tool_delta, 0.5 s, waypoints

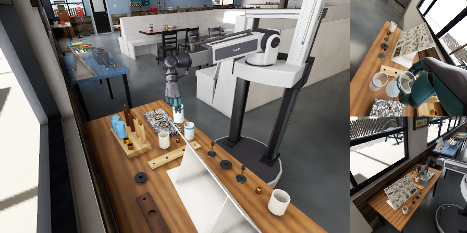R -9 484 858, 0 100 1, 11 1 -99, 48, tips 15 16 122, 24 80 123, 6 77 123, -8 28 65, -17 31 57. Base. Camera 683, -2 53 85, 100 4 0

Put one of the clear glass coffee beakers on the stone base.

R435404527499500500486t501516497i499493499m500492497r500500499l501500500
